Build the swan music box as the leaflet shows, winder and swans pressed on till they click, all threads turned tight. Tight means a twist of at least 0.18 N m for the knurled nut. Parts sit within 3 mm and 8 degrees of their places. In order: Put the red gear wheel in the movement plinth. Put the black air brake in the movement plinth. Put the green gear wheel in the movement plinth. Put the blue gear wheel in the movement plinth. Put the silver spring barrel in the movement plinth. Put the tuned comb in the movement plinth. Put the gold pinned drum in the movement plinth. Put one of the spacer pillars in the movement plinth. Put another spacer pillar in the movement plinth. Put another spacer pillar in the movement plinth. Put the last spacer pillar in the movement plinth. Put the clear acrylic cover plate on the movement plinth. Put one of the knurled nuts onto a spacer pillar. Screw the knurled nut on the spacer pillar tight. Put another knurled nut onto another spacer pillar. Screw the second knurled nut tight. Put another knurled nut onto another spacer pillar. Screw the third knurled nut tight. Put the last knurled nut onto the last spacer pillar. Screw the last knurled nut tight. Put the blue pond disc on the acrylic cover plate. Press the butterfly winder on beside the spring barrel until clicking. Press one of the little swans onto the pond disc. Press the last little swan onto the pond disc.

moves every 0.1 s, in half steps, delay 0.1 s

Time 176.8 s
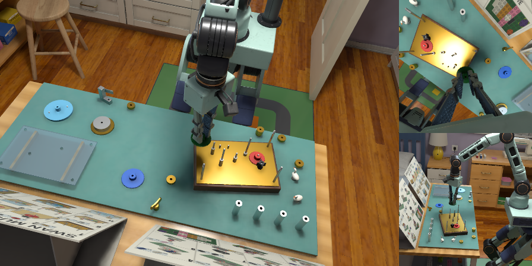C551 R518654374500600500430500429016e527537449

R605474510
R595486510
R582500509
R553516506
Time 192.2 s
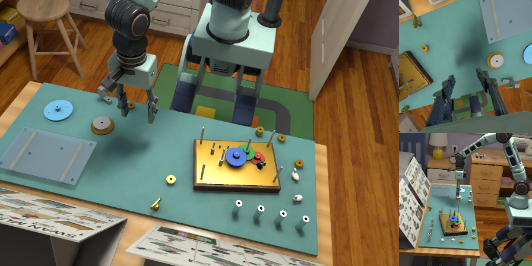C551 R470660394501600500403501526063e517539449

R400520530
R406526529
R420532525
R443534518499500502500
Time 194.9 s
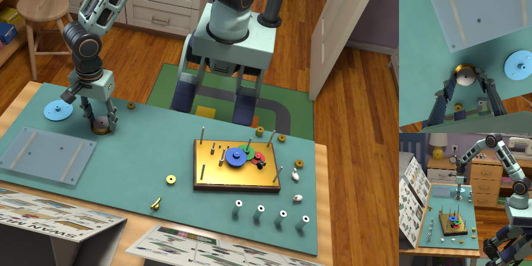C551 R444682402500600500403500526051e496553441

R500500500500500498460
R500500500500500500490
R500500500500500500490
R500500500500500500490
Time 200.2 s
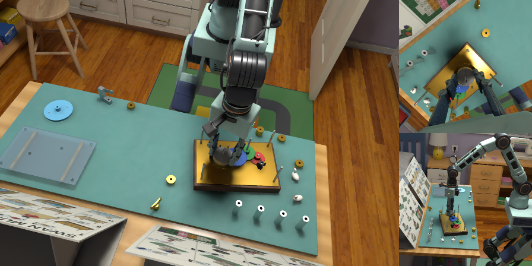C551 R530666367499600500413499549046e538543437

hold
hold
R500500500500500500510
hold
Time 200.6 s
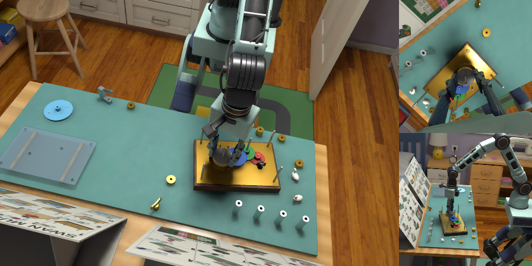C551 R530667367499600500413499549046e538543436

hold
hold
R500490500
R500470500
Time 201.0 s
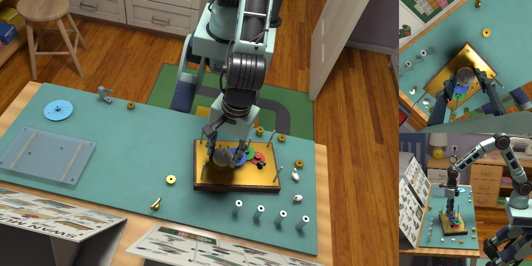C551 R530667367499600500413499549056e538543436

R498450500
R497438503
R484442510500494500471
R463456525500482500500
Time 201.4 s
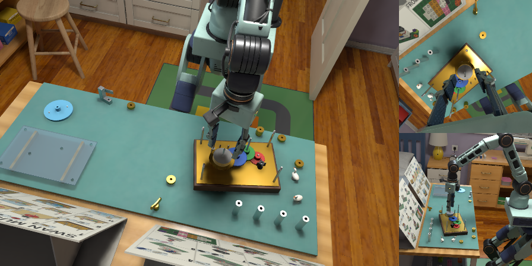C551 R530656368499600500413500549056e538540441

R440478541500472500500
R421498550500464500500
R413510556502460500500
R411512556502460500500
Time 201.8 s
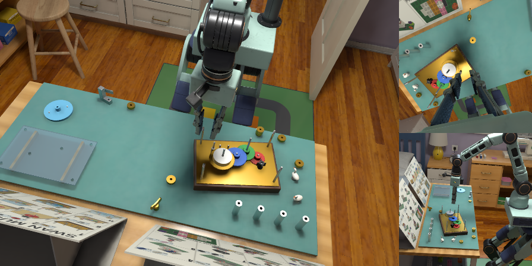C551 R516652377500600499404500527027e534536449

R413512558500460502500
R411512558500460502500
R413510558500460500500
R413510556500460500500
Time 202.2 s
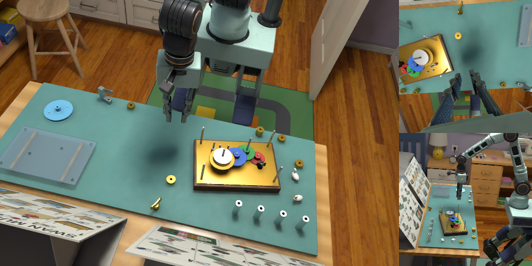C551 R496655390500600499400500498027e527534455

R413510556500460502500
R413512558502458501500
R413512558502458501500
R411512556500460502500
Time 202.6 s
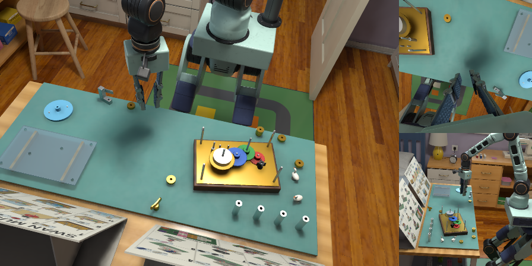C551 R478657403501600500406501467027e521534459

R411512556500460502500
R411512558500460502500
R415512555500460502500
R411512558500458502500
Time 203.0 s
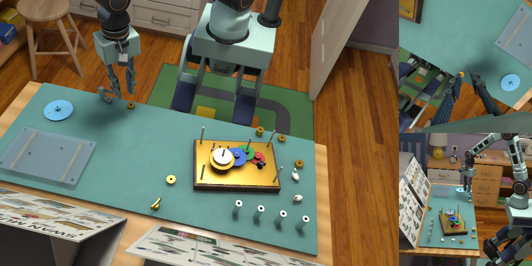C551 R458660415500600500420500440027e513536460

R420512552500462502500
R427510548500466502500
R444508534500474502500
R464506523500482502500
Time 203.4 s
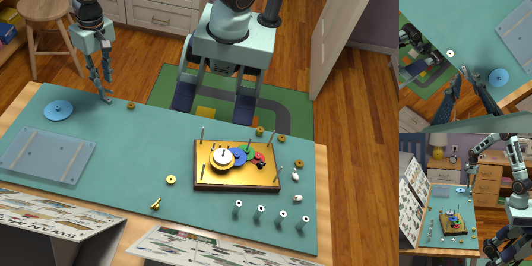C551 R442662427500600500439500421027e503539462

R482506512
R493504506500496502500
R496502501
R498500500500500500500
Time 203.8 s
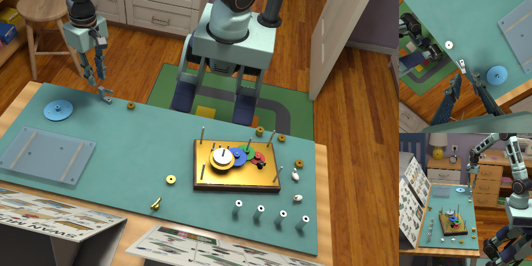C551 R438663429500600500444500417027e500540463

hold
R500500500
hold
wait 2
R506518501500498500500
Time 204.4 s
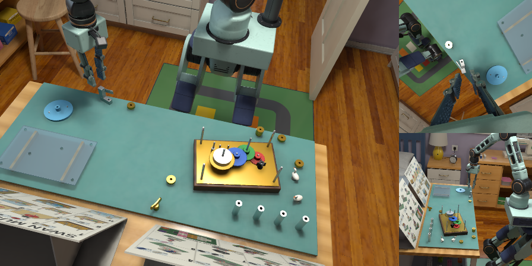C551 R438663429500600500444500417027e499541463

R511534504500496500500
R509542504502496500500
R505540503
R502536500
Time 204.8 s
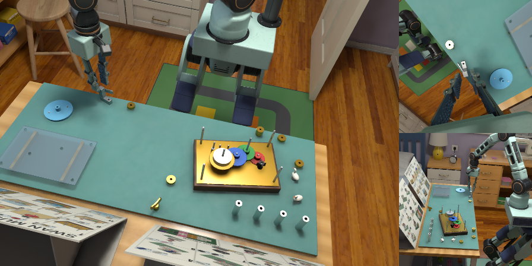C551 R440670430500600501446501416027e497542462

R502528500
R500516500e496506491
R500508500e501502494
Re501500498
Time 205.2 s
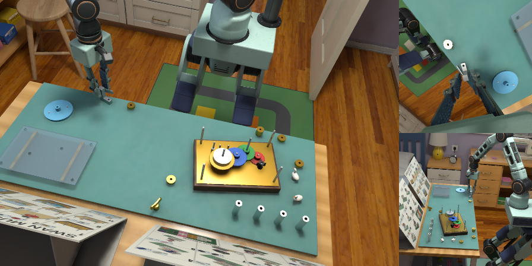C551 R440676430500600501446501416027e495544460

hold
hold
R500500500500500500473
hold
hold
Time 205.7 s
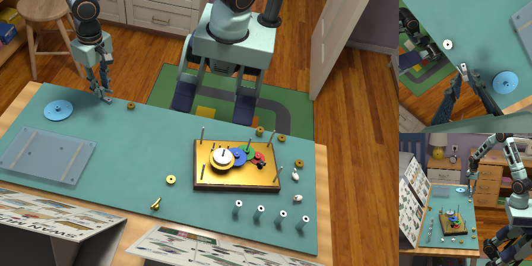C551 R440676430500600501446501416026e495544459

hold
hold
hold
hold
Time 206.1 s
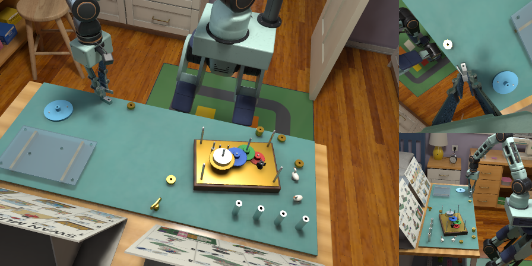C551 R440676430500600501446501416013e495544459

hold
R506480499500504500500
R515460494500510500500
R541452482500528500500
R564458468500548500500
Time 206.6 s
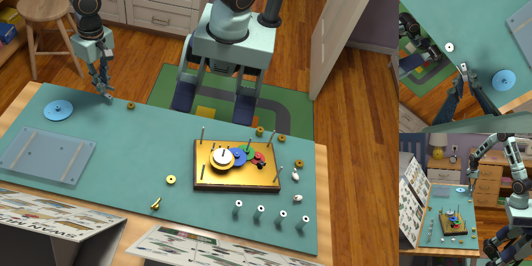C551 R442670429500600500441500420013e498542460

R579466463500560500500
R587470459500564498500
R589470458500566498500
R589472458500568498500
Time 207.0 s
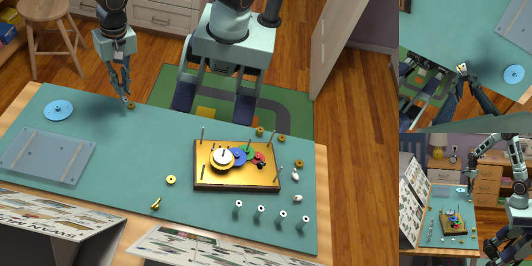C551 R460663420499600500411500454013e512536461

R589472458500568498500
R587472459501566498500
R587472459501566498500
R589474458500568498500
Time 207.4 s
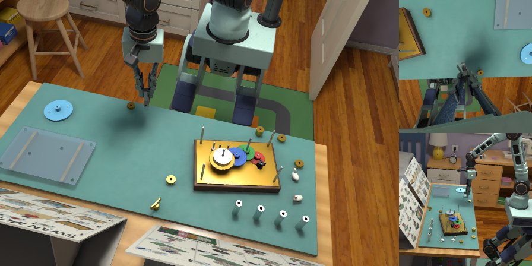C551 R477657412499600500400499497013e523533463

R591472458498568499500
R591472458500568498500
R590472456500570498500
R588472456500568500500
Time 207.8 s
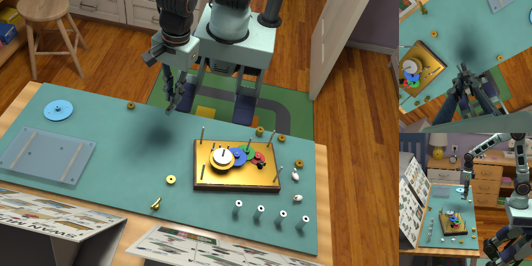C551 R499651401500600501414499552013e531531466

R587472459500566498500
R587472459500568498500
R589472458500568498500
R587476459500566500500
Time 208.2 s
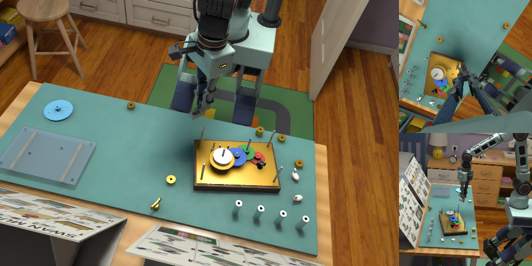C551 R518644392500600501451499587013e535531466

R583492462500564500500
R574512466498556499500
R552538475498540499500
R527556485500522498500
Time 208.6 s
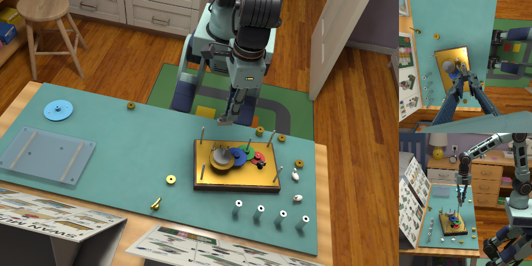C551 R535644383500600501493499600013e539532461

R511570495500510498500
R502566500
R500550500
R500532500
